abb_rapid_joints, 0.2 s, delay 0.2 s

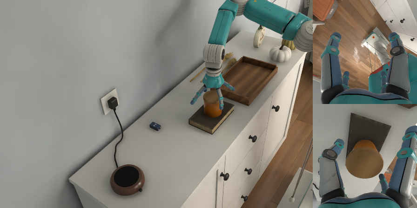R joints 67 111 -80 114 102 -69 -44, 330 -527 109, 0 0 -100, 50 87 0, 119, tips 0 -66 123, 96 0 109, 0 66 124, -95 0 109. L joints 126 20 -80 63 -57 98 -18, 415 -57 352, 0 0 -100, 0 -100 0, 126, tips 0 73 123, 73 0 123, 0 -73 123, -73 0 123. Torso joints 398. Camera 1233 -4 934, -57 -53 -63, -62 78 -9
T_ROB_R: MoveAbsJ [66.9,110.9,-80.4,114.1,102.2,-69.2,-43.7], vmax, fine, tool0;
T_ROB_R: g_MoveTo 118.5;
T_ROB_R: Set_thumb [0.0,-66.4,123.5];
T_ROB_R: Set_index [96.2,0.0,108.5];
T_ROB_R: Set_middle [0.0,65.6,123.5];
T_ROB_R: Set_ring [-95.2,0.0,109.2];
T_ROB_L: MoveAbsJ [126.3,20.0,-80.0,63.2,-56.6,97.7,-18.4], vmax, fine, tool0;
T_ROB_L: g_MoveTo 126.1;
T_ROB_L: Set_thumb [0.0,72.7,123.1];
T_ROB_L: Set_index [72.8,0.0,123.1];
T_ROB_L: Set_middle [0.0,-72.8,123.1];
T_ROB_L: Set_ring [-72.8,0.0,123.1];
Set_torso [398.0];

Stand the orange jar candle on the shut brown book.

T_ROB_R: MoveAbsJ [71.6,116.4,-73.7,117.6,107.7,-79.3,-43.0], vmax, fine, tool0;
T_ROB_R: g_MoveTo 125.5;
T_ROB_R: Set_thumb [0.0,-69.0,123.5];
T_ROB_R: Set_index [96.5,0.0,108.8];
T_ROB_R: Set_middle [0.0,69.3,123.2];
T_ROB_R: Set_ring [-95.5,0.0,109.3];
